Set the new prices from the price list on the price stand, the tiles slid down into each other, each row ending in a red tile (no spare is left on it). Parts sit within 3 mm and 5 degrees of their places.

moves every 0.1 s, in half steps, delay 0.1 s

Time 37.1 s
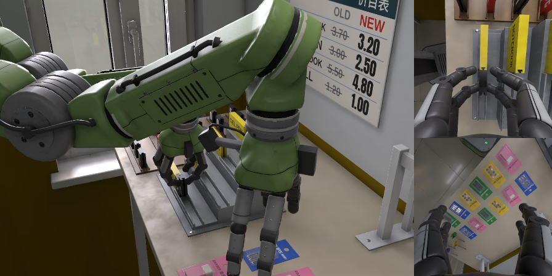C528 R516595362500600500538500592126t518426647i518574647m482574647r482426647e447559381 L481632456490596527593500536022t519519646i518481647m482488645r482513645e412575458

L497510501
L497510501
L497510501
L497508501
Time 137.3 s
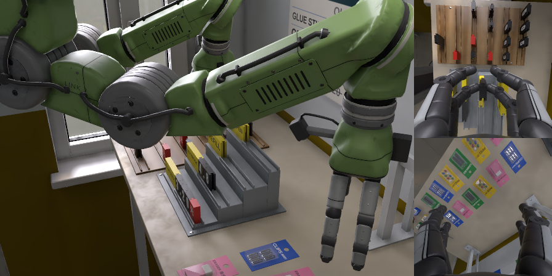C528 R545595368500600500538500592126t518426647i518574647m482574647r482426647e476559387 L498604487490595528594499535023t519520647i518480647m482488645r482513646e430565474

L500520390
L501520393
L501522393
L501524397
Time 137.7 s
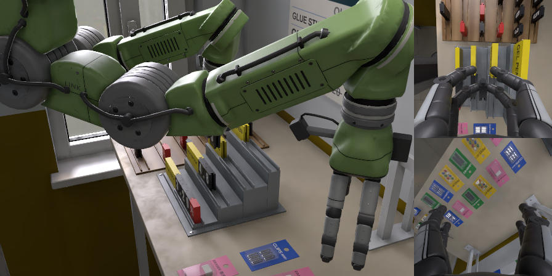C528 R545595368500600500538500592126t518426647i518574647m482574647r482426647e476559387 L499609466490595528593500535023t519520647i518480647m482488645r482513646e431565468

L500522416
L498518441
L498512467
L497506486
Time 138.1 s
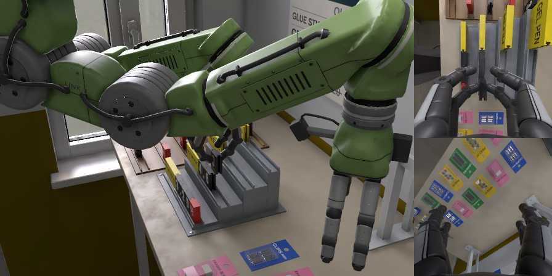C528 R545595368500600500538500592126t518426647i518574647m482574647r482426647e476559387 L499613449490595528593500536023t519520647i518480647m482488645r482513646e435567461

hold
L497500501
hold
hold
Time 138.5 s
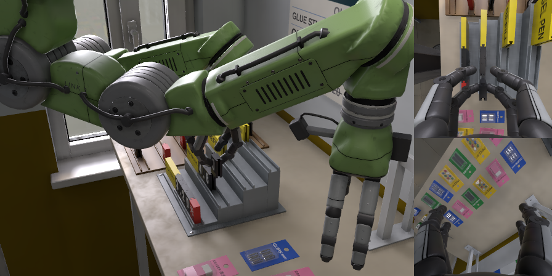C528 R545595368500600500538500592126t518426647i518574647m482574647r482426647e476559387 L499614449490596527593500535023t519520647i518480647m482488645r482513646e435568461

hold
L496500502
L494504506498500499500
L493506507498502496500
L493508507
L494508506
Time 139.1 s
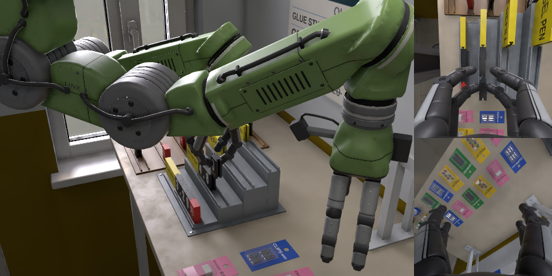C528 R545595368500600500538500592126t518426647i518574647m482574647r482426647e476559387 L498615450491596526594499535023t519520647i518480647m482488645r482513646e433570462

L496506502e497500501
L497506501e499496502
L497504501e499496502
L496504502e499498502
